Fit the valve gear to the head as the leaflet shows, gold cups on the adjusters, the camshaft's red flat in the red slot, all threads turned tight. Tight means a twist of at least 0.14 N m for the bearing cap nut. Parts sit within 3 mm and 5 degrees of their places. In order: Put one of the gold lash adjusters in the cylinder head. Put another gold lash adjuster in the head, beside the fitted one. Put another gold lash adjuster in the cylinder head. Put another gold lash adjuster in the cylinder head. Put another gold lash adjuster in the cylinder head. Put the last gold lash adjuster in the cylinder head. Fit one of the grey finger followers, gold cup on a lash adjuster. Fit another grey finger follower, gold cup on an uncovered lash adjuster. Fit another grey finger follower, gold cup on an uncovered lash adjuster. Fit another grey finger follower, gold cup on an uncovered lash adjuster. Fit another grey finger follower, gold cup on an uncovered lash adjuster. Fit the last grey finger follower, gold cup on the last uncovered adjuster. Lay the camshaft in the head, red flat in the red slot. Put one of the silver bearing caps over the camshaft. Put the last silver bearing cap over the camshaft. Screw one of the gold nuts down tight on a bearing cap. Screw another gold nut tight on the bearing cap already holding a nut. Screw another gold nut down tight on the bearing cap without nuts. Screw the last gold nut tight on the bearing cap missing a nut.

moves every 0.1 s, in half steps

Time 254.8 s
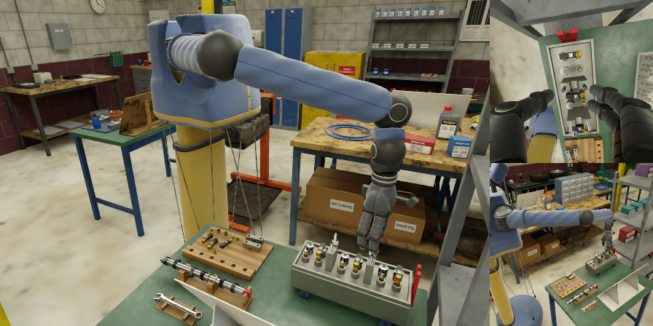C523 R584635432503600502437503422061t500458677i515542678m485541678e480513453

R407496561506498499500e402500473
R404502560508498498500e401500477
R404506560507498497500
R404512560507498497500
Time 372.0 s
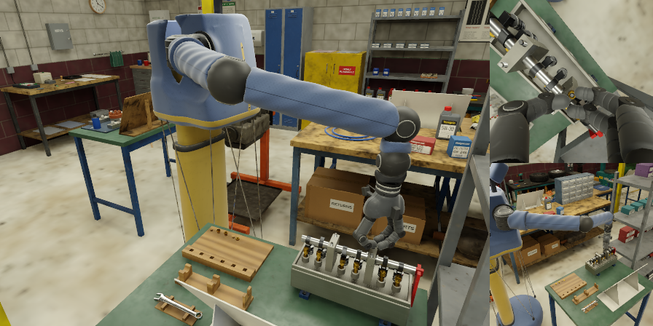C523 R589644432499600501598501520000t500486659i515514661m485503657e488528456

R494500507500598500500
R494500507500596500500e496526502
R495500509500596500500e496524502
R495500509500596500500e496528502
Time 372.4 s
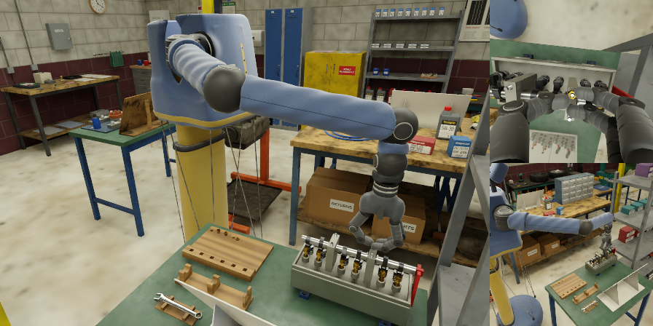C523 R588644432499600501586501449000t500487659i515514661m485503657e486533455

R495500509500596500500t500506497i500493496e496528502
R496500511500596500500t500501499i500498499e496526502
R498500510498590501500t500499500i500501500m500501500e502526504
R499500507500558500500t500497500i500502500m500503500e502518504
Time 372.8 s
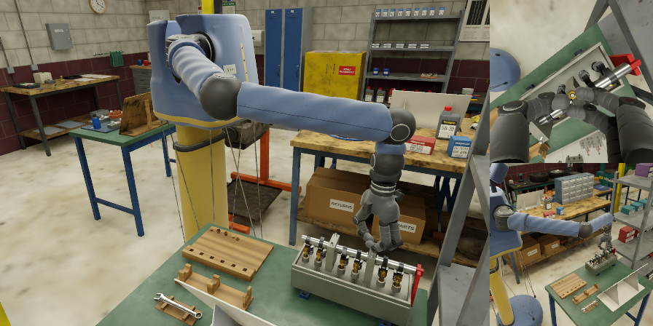C523 R587644434500600501536501407000t500486659i515515661m485504657e483538455

R499500507500522500500t500496500i500504500m500504500
R500496504t500495500i500505500m500508501
Rt500497500i500503499m500509502
Ri500500499m500509503
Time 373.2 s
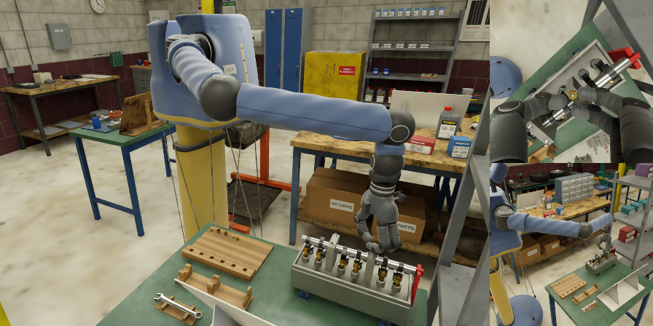C523 R587645434500600501531501405012t500482659i515519661m485512658e483539455

R502496504500490500500i500498499
R501496502500456500500e512484503
R502496499500420500500m500502501
R503494497500406500500e518476505
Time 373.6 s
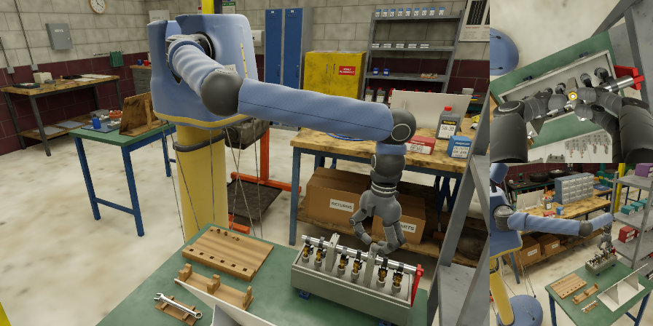C523 R587645433500600501567501425013t500481659i515517660m485516660e484536455

R504496498500404500500
R504496500500404500500
R506496499500404500500e519480509
R505496502500404500500
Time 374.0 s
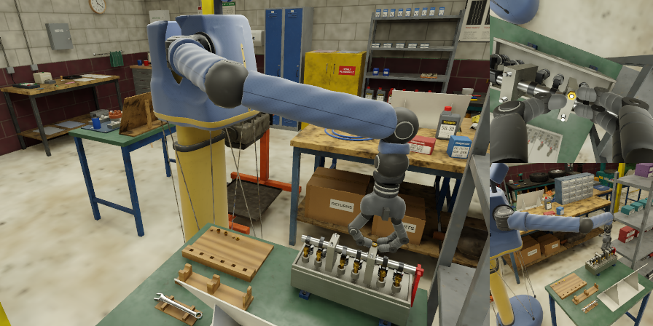C523 R588645432499600501599501488013t500481659i515517660m485517660e487530455

R506494504500402500500
R506494504499400498500e520476506
R505496506500400500500
R505496506500400500500
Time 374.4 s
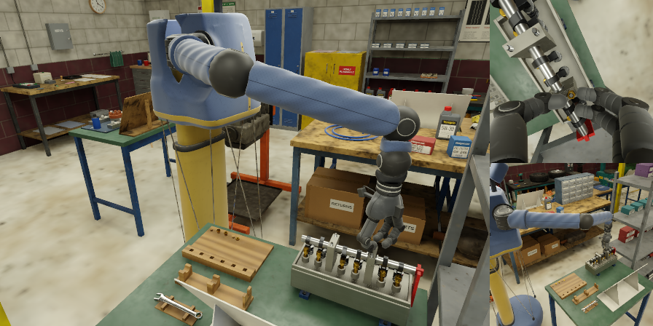C523 R590644433499600501580501560013t500481659i515517660m485517660e490524456

R504500509500398500500
R503496507499398498500
R503494507499398498500e517468508
R500496509500396500500
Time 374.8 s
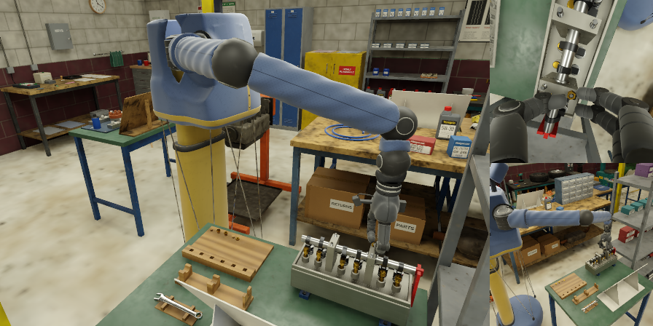C523 R591644434499600500516500599013t500481659i515517660m485517660e492518457

R501494511500396500500
R498498510500396500500
R497496508499394498500e516468510
R495496509499394498500
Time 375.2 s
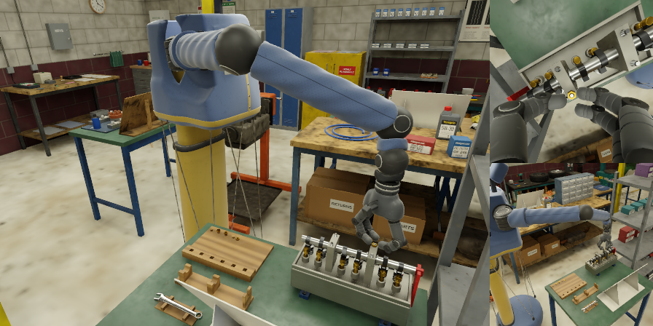C523 R590645435500600500440500580013t500481659i515517660m485517660e494510459

R495494509500394500500
R494492507500394500500
R494496507500394500500
R493498503499394498500
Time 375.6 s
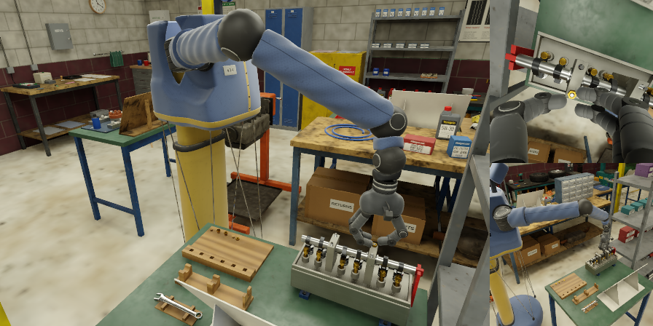C523 R589644436500600500401500513013t500481659i515517660m485517660e496502461

R493496503499394498500e523466516
R492496502500394500500
R494494501500396500500t500504500i500496500m500496500
R494498501500400500500t500505500i500495500m500495500
